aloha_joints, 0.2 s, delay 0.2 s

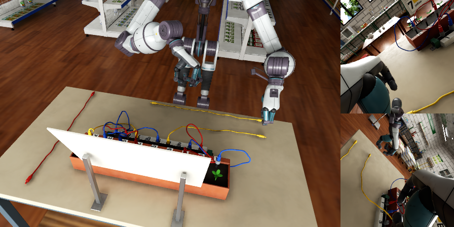R joints 53 26 -40 112 42 -74 -24, 698 5 239, 46 -7 -89, 34 94 10, 12, tips 24 35 133, 26 81 135, 9 54 93. L joints 29 37 -9 105 28 -78 16, 699 383 115, 4 6 -100, -100 -2 -4, 10, tips 24 -37 133, 26 -80 135, 9 -54 93. Torso joints 553. Base. Camera 1589 101 861, -74 -13 -66, -21 98 4
[0.510, 0.639, -0.153, 1.839, 0.482, -1.368, 0.276, 0.08, 0.024, -0.037, 0.133, 0.026, -0.080, 0.135, 0.009, -0.054, 0.093, 0.921, 0.448, -0.702, 1.950, 0.732, -1.285, -0.416, 0.10, 0.024, 0.035, 0.133, 0.026, 0.081, 0.135, 0.009, 0.054, 0.093, 0.553, 0.000, 0.000, 0.000]

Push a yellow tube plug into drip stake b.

[0.414, 0.663, -0.071, 1.760, 0.533, -1.280, 0.271, 0.08, 0.024, -0.037, 0.133, 0.025, -0.080, 0.135, 0.009, -0.054, 0.094, 0.955, 0.421, -0.807, 2.001, 0.579, -1.296, -0.465, 0.10, 0.024, 0.035, 0.133, 0.026, 0.081, 0.135, 0.009, 0.054, 0.093, 0.553, 0.000, 0.000, 0.000]
